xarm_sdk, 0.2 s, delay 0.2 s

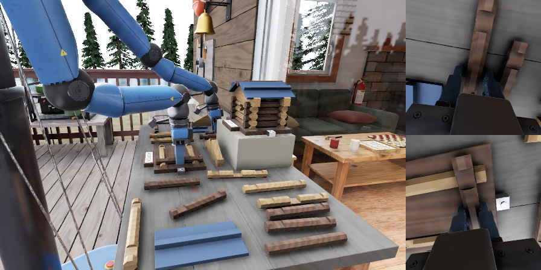R 392 18 32, 0 0 -100, -1 -100 0, 22. L 621 360 17, 17 0 -98, -1 -100 0, 37. Base. Camera 314 -715 362, 20 93 -31, 98 -21 2
right.set_servo_cartesian([392.0, 17.8, 32.0, -179.9, -0.1, -0.4])
right.set_gripper_position(200)
left.set_servo_cartesian([621.1, 360.5, 17.5, 179.9, -10.0, -0.4])
left.set_gripper_position(335)
base.move(0.0, 0.0, 0.0)

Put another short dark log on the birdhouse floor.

right.set_servo_cartesian([392.2, 17.8, 30.7, -179.7, -0.1, -0.4])
right.set_gripper_position(353)
left.set_servo_cartesian([621.3, 360.6, 18.1, 179.9, -10.0, -0.3])
left.set_gripper_position(0)
base.move(0.1, 0.1, 0.0)
